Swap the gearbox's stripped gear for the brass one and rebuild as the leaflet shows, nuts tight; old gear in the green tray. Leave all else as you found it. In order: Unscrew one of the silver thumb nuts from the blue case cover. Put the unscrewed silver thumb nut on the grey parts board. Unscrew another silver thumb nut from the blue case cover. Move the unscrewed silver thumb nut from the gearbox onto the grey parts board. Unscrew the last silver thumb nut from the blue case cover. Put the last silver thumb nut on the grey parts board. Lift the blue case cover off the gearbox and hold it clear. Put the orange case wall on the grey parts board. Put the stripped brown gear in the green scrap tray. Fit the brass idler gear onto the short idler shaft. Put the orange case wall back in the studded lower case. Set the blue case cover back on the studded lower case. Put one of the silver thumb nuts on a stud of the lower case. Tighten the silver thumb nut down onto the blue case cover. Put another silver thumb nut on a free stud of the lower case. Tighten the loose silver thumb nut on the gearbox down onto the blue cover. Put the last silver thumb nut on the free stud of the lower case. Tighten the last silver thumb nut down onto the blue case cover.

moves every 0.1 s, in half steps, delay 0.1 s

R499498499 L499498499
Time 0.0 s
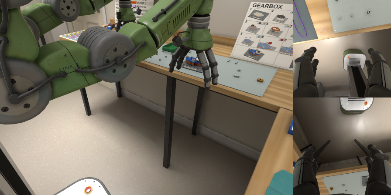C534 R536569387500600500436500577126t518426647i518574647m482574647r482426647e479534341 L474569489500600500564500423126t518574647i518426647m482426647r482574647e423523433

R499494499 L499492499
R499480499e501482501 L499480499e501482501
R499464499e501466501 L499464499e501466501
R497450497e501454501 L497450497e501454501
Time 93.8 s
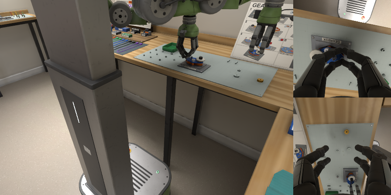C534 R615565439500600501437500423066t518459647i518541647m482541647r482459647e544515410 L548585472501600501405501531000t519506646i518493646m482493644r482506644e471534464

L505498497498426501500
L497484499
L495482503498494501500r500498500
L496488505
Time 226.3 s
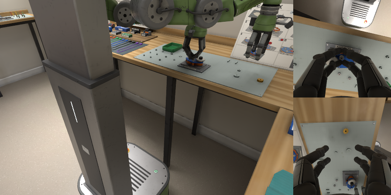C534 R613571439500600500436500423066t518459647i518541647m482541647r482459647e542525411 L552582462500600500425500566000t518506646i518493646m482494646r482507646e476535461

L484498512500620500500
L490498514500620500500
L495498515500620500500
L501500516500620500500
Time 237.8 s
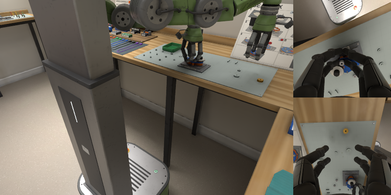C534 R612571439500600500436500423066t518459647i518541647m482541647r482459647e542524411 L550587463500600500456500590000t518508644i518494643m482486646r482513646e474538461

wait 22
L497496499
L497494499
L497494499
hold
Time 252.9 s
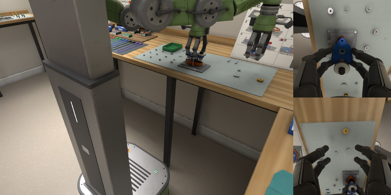C534 R612571439500600500436500423066t518459647i518541647m482541647r482459647e542524411 L558583470501600500564499577042t519529646i518470646m482472646r482528646e482538464

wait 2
R479498508e492508502 L492482502
R459498521e478518502 L485468509
R437498532e468524501 L466468525
R424498537e461524501 L449478539498500501500
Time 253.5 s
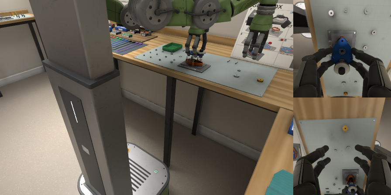C534 R609571441500600500436501423066t518459647i518541647m482541647r482459647e539526411 L557580471501600500564499577042t519529646i518470646m482472646r482528646e481537464

R417498544e458526500 L434488553e451498516
R412498547e458522497 L423494562
R410500548 L421498565
R407500548 L421500565
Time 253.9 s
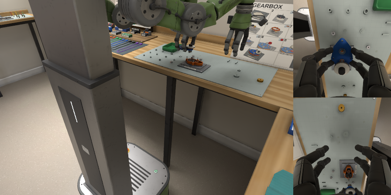C534 R589571452501600500436501423066t518459647i518541647m482541647r482459647e527532410 L541577483501600499564500577042t519529646i518470646m482472646r482528646e467538468

R407500548 L419500567
R410500548 L418498565
R412504547 L419498564
R415512545 L421500565
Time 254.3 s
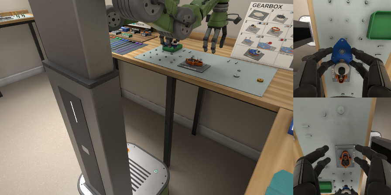C534 R570571462501600500436501423066t518459647i518541647m482541647r482459647e520534408 L524577497501600499564500577042t519529646i518470646m482472646r482528646e455540470

R434530534e486518497 L421500565
R457546522e490520495 L419500567
R480548510e494522494 L421500565
R492538502 L421500565
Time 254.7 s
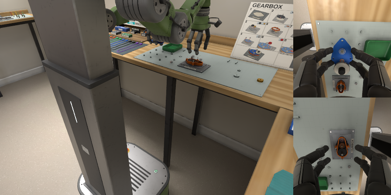C534 R558579469501600500436500423066t518459647i518541647m482541647r482459647e517538407 L507577512501600499564500577042t519529646i518470646m482472646r482528646e447542470

R497520499 L420498564
R499506498 L420498564
R501500497500500500500 L420500564
L424498563
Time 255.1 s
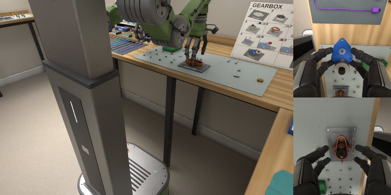C534 R557583469500600500436500423066t518459647i518541647m482541647r482459647e517540406 L490577526501600499564500577042t519529646i518470646m482472646r482528646e443542471

R499498498 L431498556
L442498547
L455500535
L468498524
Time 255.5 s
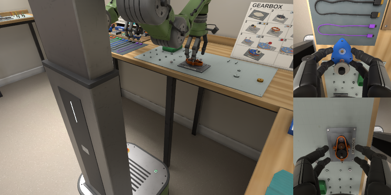C534 R557583469500600500436500423066t518459647i518541647m482541647r482459647e517540406 L476577537501600499564500577042t519529646i518470646m482472646r482528646e442542474

L484498512
L495498503
L499498498
hold
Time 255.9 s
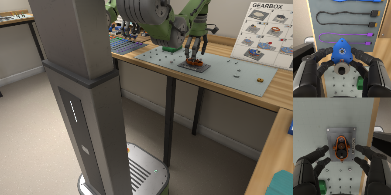C534 R557583469500600500436500423066t518459647i518541647m482541647r482459647e517540406 L473577540500600499564500577042t519529646i518470646m482472646r482528646e442542475

hold
hold
R501500497 L501498497
L502498496
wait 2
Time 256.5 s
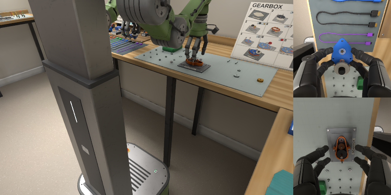C534 R558583469500600500436500423066t518459647i518541647m482541647r482459647e517540406 L473577540500600500564500577042t519529646i518470646m482472646r482528646e442542475

hold
Li501524492m501522493r501479493
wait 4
R501518497
R502536499 Li501524492m501522493r501479494
R500540500
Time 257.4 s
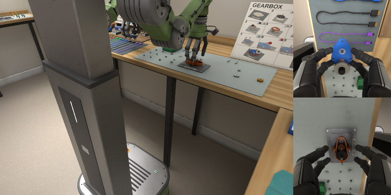C534 R558585469500600500436500423066t518459647i518541647m482541647r482459647e517541406 L473577540500600500564500577042t519529646i518470646m482472646r482528646e442542475

R500534500
R500518500
hold
Li501524492m501522493r501479493
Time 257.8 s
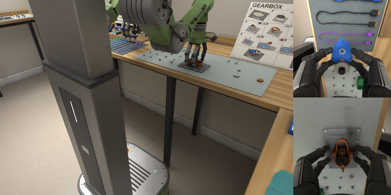C534 R558591469500600500436500423066t518459647i518541647m482541647r482459647e517544406 L473577540500600500564500577042t519529646i518470646m482472646r482528646e442542475

Rt500503500i500497500m500497500r500503500 Li501524492m501522493r501479493
Rt500508500i500492500m500492500r500508500 Li501524492m501522493r501479493
R499500498t500512500i500488500m500488500r500512500 Li501524492m501522493r501479494
Rt500512500i500488500m500488500r500512500 Li501524492m501522493r501479494
Rt500512500i500488500m500488500r500512500 Li501524492m501522493r501479494
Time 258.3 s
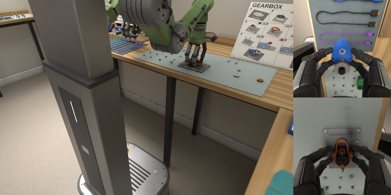C534 R558591469500600500436500423049t518468647i518532647m482532647r482468647e517544406 L473577540500600500564500577042t519529646i518470646m482472646r482528646e442542475

Rt500509500 Li501524492m501522493r501479493
Rt500501499i500497499m500495499r500505499 Li501524492m501522493r501479493
Rt500502498i500494497m500489496r500510496 Li501524492m501522493r501479493
Rt500506496i500489495m500483494r500517494 Li501524492m501522493r501479494
Li501524492m501522493r501479494
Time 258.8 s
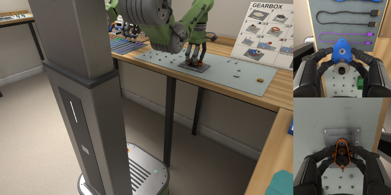C534 R558591469500600500436500423029t518477646i518522645m482529647r482471647e517545406 L473577540500600500564500577042t519529646i518470646m482472646r482528646e442542475

Rt500505498i500491497 Li501524492m501522493r501479494
R499494498i500492498 Li501524492m502522493r502479494
R499492498 Li502524492m502522493r502479493
R499490498 Li502524492m502522493r502479493
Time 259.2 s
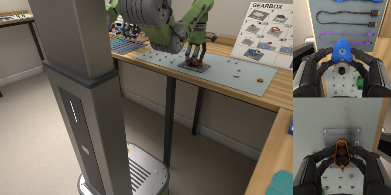C534 R558591469500600500436500423027t518478645i518521644m482528646r482472646e517544406 L473577540500600500564500577042t519529646i518470646m482472646r482528646e442542475

R499488498 Li502524492m502522493r502479494
R499486498 Li502524492m502522493r502479494
R501484497t500504499 Li502524492m502522493r502479494
R499482498 Li502524492m502522493r502479494
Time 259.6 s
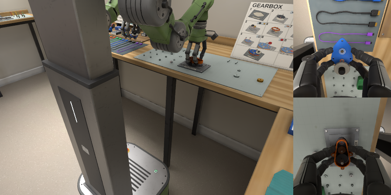C534 R558589469500600500436500423027t518478645i518521645m482528646r482472646e517543406 L473577540500600500564500577042t519529646i518470646m482472646r482528646e442542475

R499480498 Li502524492m502522493r502479494
R499480498 Li502524492m502522493r502479494
R499482498 Li502524492m502522493r502479493
R499488498 Li502524492m502522493r502479493
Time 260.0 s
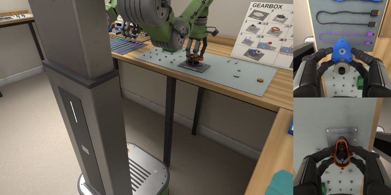C534 R558584469500600500436500423027t518478645i518521645m482528646r482472646e517541407 L473577540500600500564500577042t519529646i518470646m482472646r482528646e442542475

Li502524492m502522493r502479494
Li502524492m502522493r502479494
Li502524492m502522493r502479494
Li502524492m502522493r502479494
Li502524492m502522493r502479494
Li502524492m502522493r502479494
Li502524492m502522494r502479494
Li502524492m502522494r502479494
Li502524492m502522493r502479494
Re504512507 Li502524492m502522493r502479494
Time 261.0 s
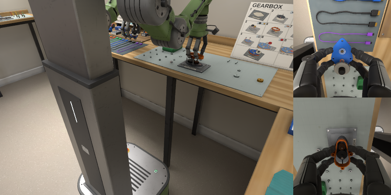C534 R558583469500600500436500423027t518478645i518521645m482528646r482472646e517541407 L473577540500600500564500577042t519529646i518471646m482472646r482528646e442542475

R502496496e503514505 Li502524492m502522493r502479494
R508488490500498500500e504502502 Li502524492m502522493r502479494
R518480480e502486496 Li502524492m502522493r502479494
R535482462e502482492 Li502524492m502522493r502479494
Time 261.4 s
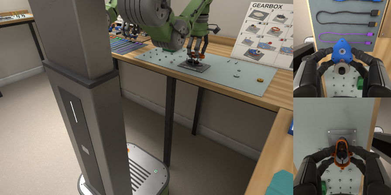C534 R559582468500600500437500423027t518478645i518521645m482528646r482472646e518542407 L473577540500600499564500577042t519529646i518471646m482472646r482528646e442542475

R552490447 Li502524492m502522493r502479494
R566496436 Li502524492m502522493r502479494
R572504430 Li502524492m502522493r502479494
R567520433 Li502524492m502522493r502479494
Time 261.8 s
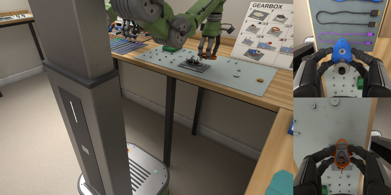C534 R573580455500600500437500423027t518478645i518521645m482528646r482472646e519539405 L473577540500600500564500577042t519529646i518471646m482472646r482528646e442542475

R556538442 Li502524492m502522493r502479494
R533556463 Li502524492m502522493r502479494
R514560484 Li502524492m502522493r502479494
R502548496 Li502524492m502522493r502479494
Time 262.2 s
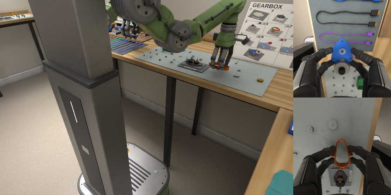C534 R582590447499600500437500423027t518478645i518521645m482528646r482472646e520542404 L474577540500600500564500577042t519529646i518471646m482472646r482528646e442542475

R497532499 Li502524492m502522493r502479494
R497514499 Li502524492m502522493r502479494
R499504498500500500500 Li502524492m502522493r502479494
Li502524492m502522493r502479494
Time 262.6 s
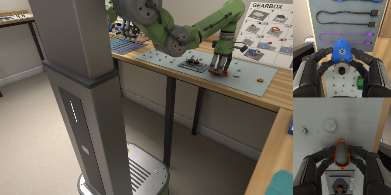C534 R582595447500600500437500423027t518478645i518521645m482528646r482472646e519546403 L473577540500600500564500577042t519529646i518471646m482472646r482528646e442542475

Li502524492m502522493r502479494
Rt500503499i500495498m500489497r500512497 Lt499484495i502524492m502522493r502479494
Rt500501500i500498500m500497500r500503500 Li502524492m502522493r502479494
Rt500499500i500501500m500501500r500499500 Li502524492m502522493r502479494
Rt500498500i500501500m500501500r500498500 Li502524492m502522493r502479494
Rt500498500i500502500m500502500r500498500 Li502524492m502522493r502479494
Rt500497500i500502500m500502500r500498500 Li502524492m502522493r502479494
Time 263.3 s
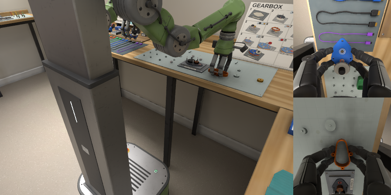C534 R582595447500600500437500423031t518476645i518523645m482530646r482470646e519546404 L473577540500600500564500577042t518529646i518471646m482472646r482528646e442542475

Rt500493500i500508500m500506500r500493500 Li502524492m502522493r502479494
Rt500489501i500513501m500511500r500488500 Li502524492m502522493r502479494
Rt500490501i500512501m500512500r500487500 Li502524492m502522493r502479494
Rt500493501i500508501m500511500r500489500 Li502524492m502522493r502479494
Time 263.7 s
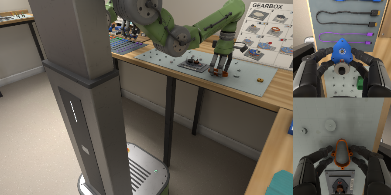C534 R582596447500600500437500423052t518466646i518534646m482539646r482461646e519546404 L473577540500600500564500577042t518529646i518471646m482472646r482528646e442542475

Li502524492m502522493r502479494
Li502524492m502522493r502479494
R499498498i500501500 Li502524492m502522493r502479494
R499488498m500497500r500499500 Li502524492m502522493r502479494
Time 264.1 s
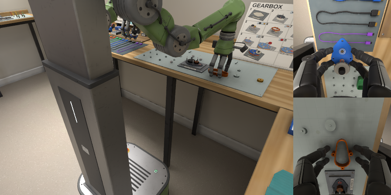C534 R582596447500600500437500423059t518463646i518537646m482545646r482455646e519546404 L473577540500600500564500577042t518529646i518471646m482472646r482528646e442542475

R499476498m500494500r500503500 Li502524492m502522493r502479494
R499468498m500494500r500506500 Li502524492m502522493r502479494
R499468498r500506500 Li502524492m502522493r502479494
R499480498m500498500 Li502524492m502522493r502479494
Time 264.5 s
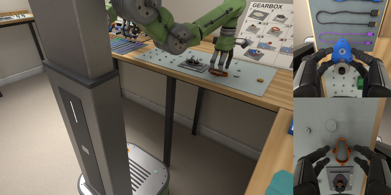C534 R582590446500600500437500423059t518462646i518537646m482539646r482459646e520543404 L473577540500600500564500577042t518529646i518471646m482472646r482528646e442542475

Li502524492m502522493r502479494
Li502524492m502522493r502479494
Li502524492m502522493r502479494
Rt500499501i500501501r500501501 Li502524492m502522493r502479494
Rt500493502i500507502m500505502r500495502 Li502524492m502522493r502479494
Rt500481503i500519503m500517503r500483503 Li502524492m502522493r502479494
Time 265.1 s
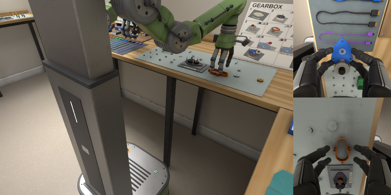C534 R582589446500600500437500423063t518460647i518539647m482540647r482460647e520543404 L473577540500600500564500577042t518529646i518471646m482472646r482528646e442542475

Rt500471501i500529501m500528501r500472501 Li502524492m502522493r502479494
Rt500474499i500529498m500529498r500471498 Li502524492m502522493r502479494
Li502524492m502522493r502479494
Rt500490498 Li502524492m502522493r502479494
